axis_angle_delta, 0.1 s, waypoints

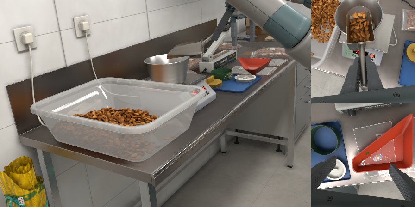R 763 -231 169, 0 0 -100, 0 -100 0, 128. L 537 214 282, 41 33 -85, 62 -78 0, 14. Base. Camera -396 1210 508, 76 -56 -33, -61 -78 -10

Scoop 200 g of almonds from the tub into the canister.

right position: -0.1 0.0 0.1; rotation: -0.11 -0.98 -0.14 0.1
left position: -0.1 0.0 0.1; rotation: 0.42 -0.90 -0.13 0.4; gripper: 0.0
base: 0.0 0.0 0.0
